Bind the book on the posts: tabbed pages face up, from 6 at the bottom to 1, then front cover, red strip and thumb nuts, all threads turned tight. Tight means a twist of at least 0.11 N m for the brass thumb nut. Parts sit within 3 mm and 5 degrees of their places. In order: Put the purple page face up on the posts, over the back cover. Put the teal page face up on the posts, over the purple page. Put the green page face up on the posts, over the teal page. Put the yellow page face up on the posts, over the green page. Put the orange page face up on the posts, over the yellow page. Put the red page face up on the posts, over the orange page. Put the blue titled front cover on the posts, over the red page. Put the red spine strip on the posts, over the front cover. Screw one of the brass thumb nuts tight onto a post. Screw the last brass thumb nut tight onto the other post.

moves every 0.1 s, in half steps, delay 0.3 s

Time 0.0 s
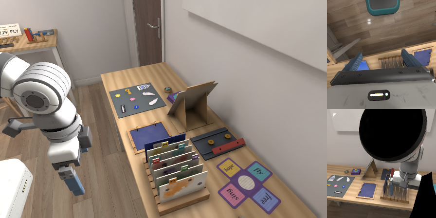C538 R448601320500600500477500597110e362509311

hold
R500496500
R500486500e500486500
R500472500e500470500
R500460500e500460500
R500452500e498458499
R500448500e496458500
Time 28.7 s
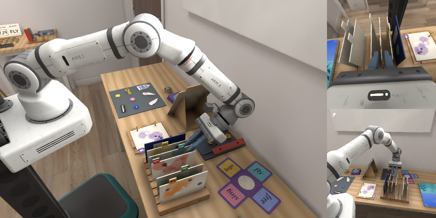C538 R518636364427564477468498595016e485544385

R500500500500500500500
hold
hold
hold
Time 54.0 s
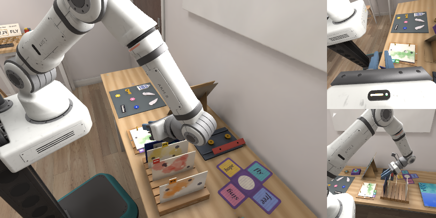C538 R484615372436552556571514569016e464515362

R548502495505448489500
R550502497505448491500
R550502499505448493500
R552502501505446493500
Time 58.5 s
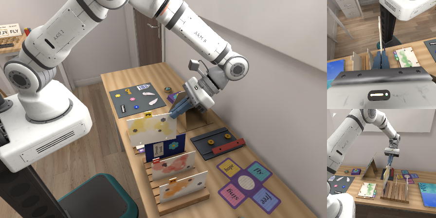C538 R503600369425565486481498598002e469513386

R472500523496554500500
R474500523496554500500
R476500523496552500500
R476500521496552502500
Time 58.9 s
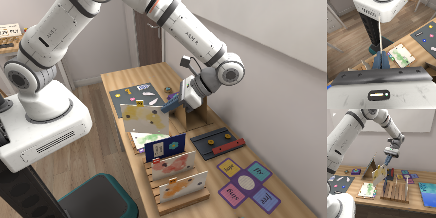C538 R496598374425565512517502599002e465509382

R476500521499552506500
R476500519499550508500
R478500516501548510500
R478500516503548514500
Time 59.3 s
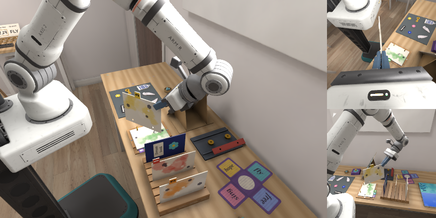C538 R491598378434565539554505584002e459504376

R479502514504550518500
R479502512506548519500
R479502512508548519500
R481504512508546521500
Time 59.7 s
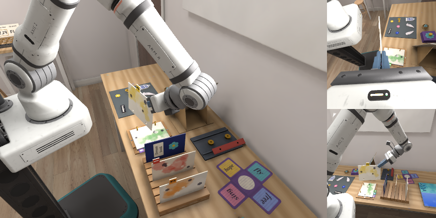C538 R486598382447558562580510559002e454501371

R481508510510546523500
R483512510511544525500
R483516510513542525500
R483522510515542527500
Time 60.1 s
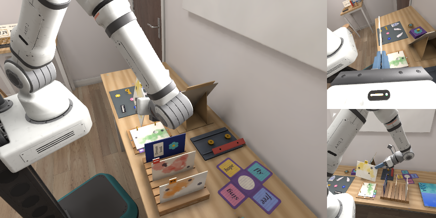C538 R482599385465547581594522528002e450500365

R485526508515542529500
R487528507515540531500
R487532509515538531500
R487536509515538531500
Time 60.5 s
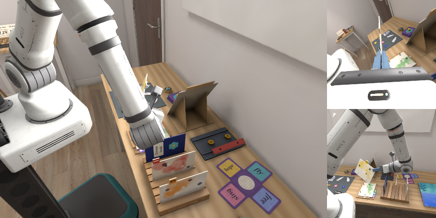C538 R478604387486533593592539500002e449502357

R489538507515538533500
R491542507514536535500
R493544509512534537500
R493546509512532539500
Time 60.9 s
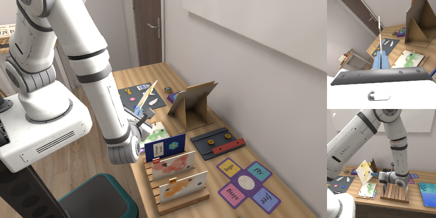C538 R475611388508521597577561480002e450508348

R493548509512532539500
R493550507512532539500
R493552507512532537500
R493554507511528533500
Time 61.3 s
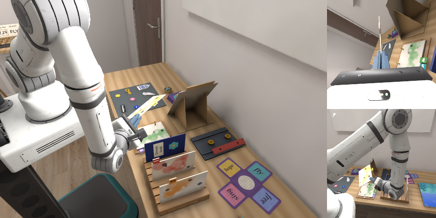C538 R474621390528517595550582471002e452517340

R495554507509522529500
R498556502506514518500
R500556502503506508500
R500544500500502502500
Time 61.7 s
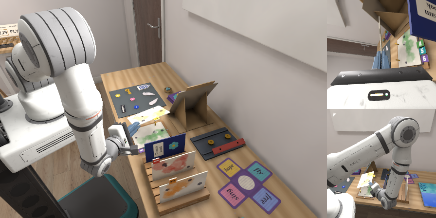C538 R472633391544518588520594471002e454529333

R500526500
R500512500
hold
hold
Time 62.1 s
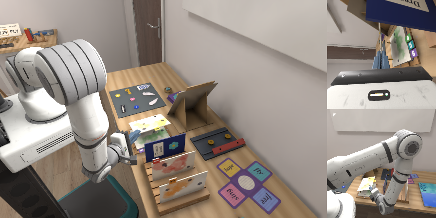C538 R472644392547519586513595472002e457541329

hold
R500504500
R498510500
R498516500
R498520500500502500500
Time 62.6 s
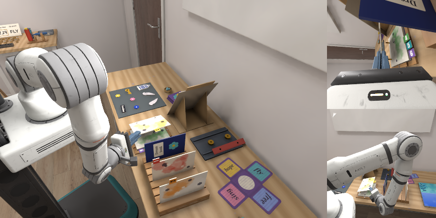C538 R472645392547519586513595472002e457542328

R498520500
R500518500
R500516500
R500514500
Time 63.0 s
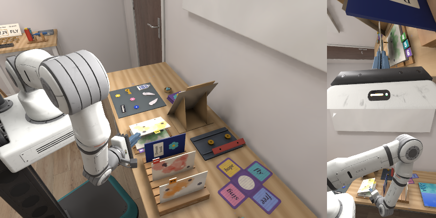C538 R472648392548519586513595472002e458546327

R500508500
R500504500
R500502500
hold
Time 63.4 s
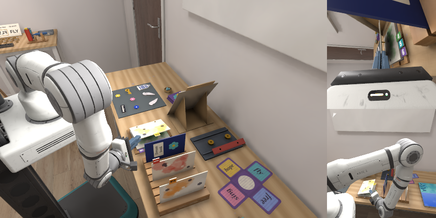C538 R472652392548519586512595472002e459550326

hold
R500502500
R500506500
R500508500
R500506500498500500540
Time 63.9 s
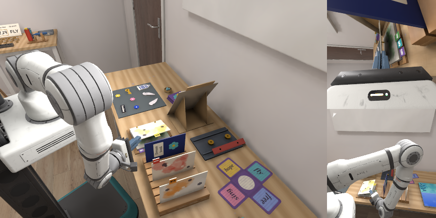C538 R472652392548519586512595472002e459550326

R500502500498500500540
R500500500500500500540
R500500500500500500540
hold
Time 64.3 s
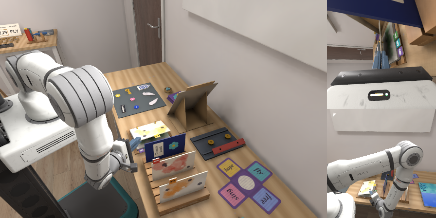C538 R472654392548519586512595472002e459552326

hold
hold
hold
hold
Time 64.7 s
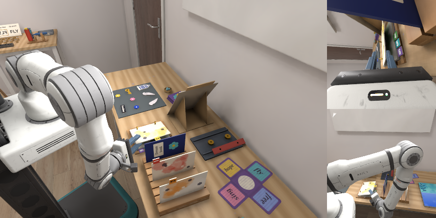C538 R472654392548520586512595471030e459552326

hold
R497498494
R490498485
R483496472
R478492460500500500473
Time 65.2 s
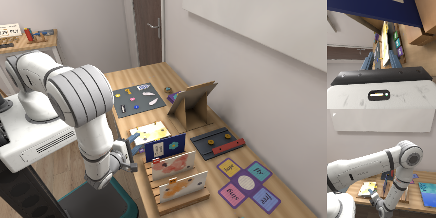C538 R472654392548520586512595471043e459552326

R475478454
R475462456500498498500
R484450461495490488500
R493448467488480479500
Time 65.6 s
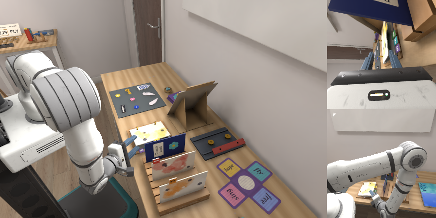C538 R468653386548520585512595471043e453550321

R501452470483474470500
R505460471480470464500
R505464473480466462500
R505466473480466462500
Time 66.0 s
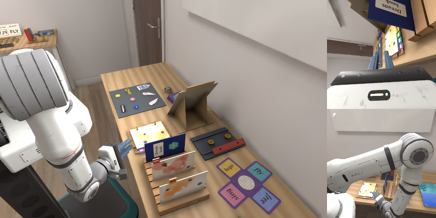C538 R465643377543520588522592468016e444538318

R507470473482466464500
R509472473484466463500
R511476473484464463500
R513478473484464463500
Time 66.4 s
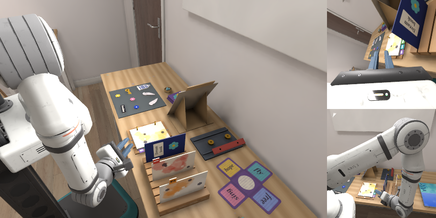C538 R466635371527524593554576464016e444528324

R515482472484464465500
R515482472486462465500
R517484472487462467500
R519484472487462467500
